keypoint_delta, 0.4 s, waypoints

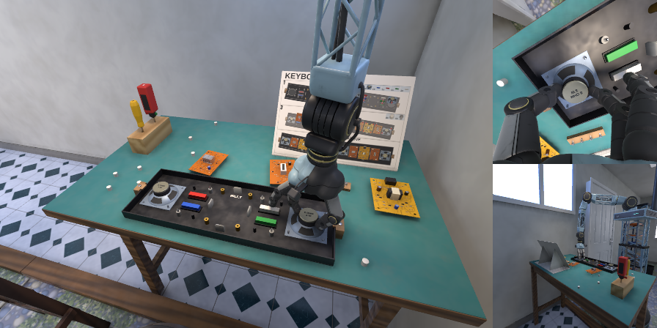R 138 477 415, -3 100 2, -69 -3 73, 45, tips 0 -35 176, 30 94 176, 0 33 178, -30 95 176. Base. Camera 523, -2 60 80, 100 4 0

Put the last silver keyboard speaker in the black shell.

R499501501505500496498500502t500497500i500501500m500503500r500500500 B500500500
